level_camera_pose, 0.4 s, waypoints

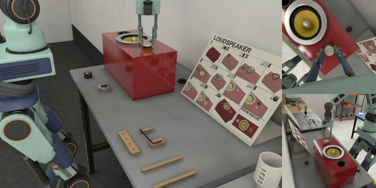R 30 307 1087, 1 98 20, 100 0 -4, 38. Base. Camera 549, 0 47 88, 100 0 0
R507577522501598520600500496038 B500500500

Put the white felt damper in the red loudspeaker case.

R507579522501598520600500496028
